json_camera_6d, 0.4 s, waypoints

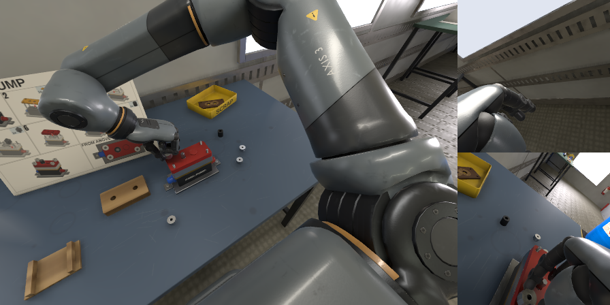R -165 2 464, -1 67 75, 88 -34 32, 5, tips 13 31 123, 25 61 124, 6 44 64, -13 42 57. L -620 295 103, -1 67 74, 97 17 -14, 96, tips 17 13 122, 29 -106 123, 6 -107 125, -18 -107 121. Base. Camera 1285, 0 -67 -74
{"right": {"position": [-0.165, 0.002, 0.464], "rotation": [-0.468, -0.661, 0.586, 0.883, -0.345, 0.317], "gripper": 0.005, "thumb": [0.013, 0.031, 0.123], "index": [0.025, 0.061, 0.124], "middle": [0.006, 0.044, 0.064], "ring": [-0.013, 0.042, 0.057]}, "left": {"position": [-0.620, 0.295, 0.103], "rotation": [0.225, -0.721, 0.655, 0.974, 0.174, -0.144], "gripper": 0.096, "thumb": [0.017, 0.013, 0.122], "index": [0.029, -0.106, 0.123], "middle": [0.006, -0.107, 0.125], "ring": [-0.018, -0.107, 0.121]}, "base": [0.000, 0.000, 0.000]}

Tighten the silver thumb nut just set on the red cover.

{"right": {"position": [-0.168, 0.002, 0.464], "rotation": [0.426, -0.672, 0.605, 0.905, 0.319, -0.282], "gripper": 0.000, "thumb": [0.021, 0.049, 0.117], "index": [0.024, 0.045, 0.118], "middle": [0.006, 0.045, 0.064], "ring": [-0.013, 0.043, 0.056]}, "left": {"position": [-0.620, 0.294, 0.103], "rotation": [0.226, -0.721, 0.655, 0.974, 0.174, -0.144], "gripper": 0.096, "thumb": [0.017, 0.013, 0.122], "index": [0.029, -0.106, 0.123], "middle": [0.006, -0.107, 0.125], "ring": [-0.018, -0.107, 0.121]}, "base": [0.000, 0.000, 0.000]}
